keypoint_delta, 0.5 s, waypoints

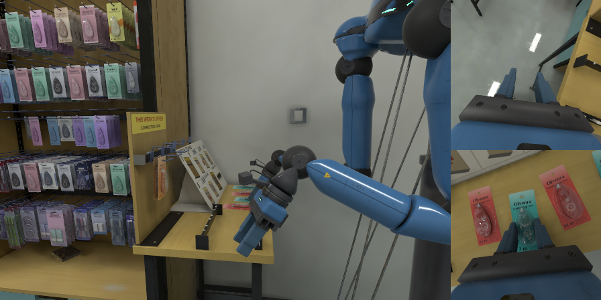R 122 387 1122, -53 84 15, 28 0 96, 36. L 34 292 524, -57 82 -5, -9 0 100, 40. Base. Camera 410, 0 14 99, 100 2 0

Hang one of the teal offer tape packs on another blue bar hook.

R476458483479474547458471478 L500500500 B500500500
